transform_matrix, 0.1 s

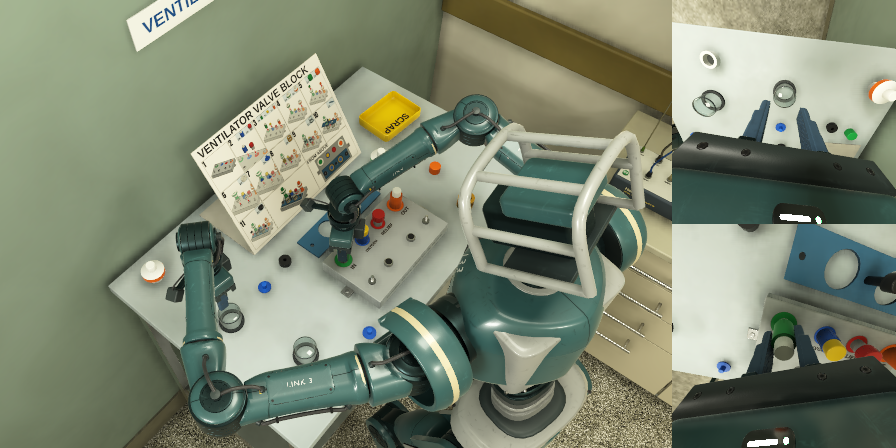R 418 92 76, 0 0 -100, 70 -71 1, 29. L 444 400 150, 0 1 -100, 99 13 0, 39. Base. Camera -213 564 1299, 47 -33 -82, -59 -81 -1
right matrix: 0.710 0.704 0.004 0.418 0.704 -0.710 -0.005 0.092 0.000 0.006 -1.000 0.076; gripper: 0.029
left matrix: -0.130 0.991 -0.005 0.444 0.991 0.130 0.006 0.400 0.007 -0.004 -1.000 0.150; gripper: 0.039
base: 0.000 0.000 0.000

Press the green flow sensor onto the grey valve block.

right matrix: 0.710 0.704 0.004 0.418 0.704 -0.710 -0.004 0.092 0.001 0.006 -1.000 0.070; gripper: 0.018
